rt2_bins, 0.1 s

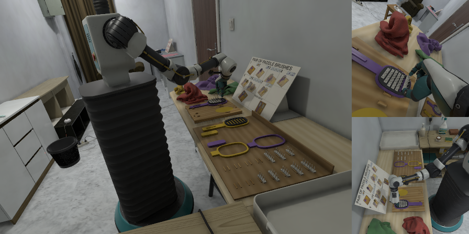R 580 -75 82, 0 0 -100, 30 95 0, 26, tips 16 19 124, 15 74 125, 7 45 63, -10 43 56, -22 42 51. Base. Camera -206 -1027 525, 38 82 -42, 87 -48 -14

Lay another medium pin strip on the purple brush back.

0 129 128 125 128 128 126 226 128 128 128 128 128 128 128 128 128 128 128 128 128 128 128 128 128 128
